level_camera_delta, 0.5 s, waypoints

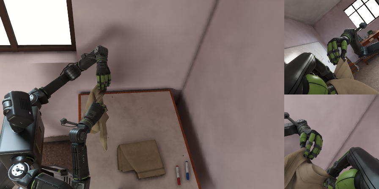R -86 1077 777, 31 65 70, 29 -76 58, 0, tips 17 39 125, 22 51 126, 8 50 126, -12 47 122, -28 49 110. L -97 1082 917, 10 76 -64, -12 65 75, 0, tips 17 -37 126, 22 -53 127, 4 -52 126, -12 -47 122, -28 -49 109. Base. Camera 1673, 10 77 63, 99 -13 0

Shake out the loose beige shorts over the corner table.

R501498499500500498500t504540478i497477488m496487493r500500500l500500500 L500500501500500500499t504458476i496527486m501513493r500500500l500500500 B500500500
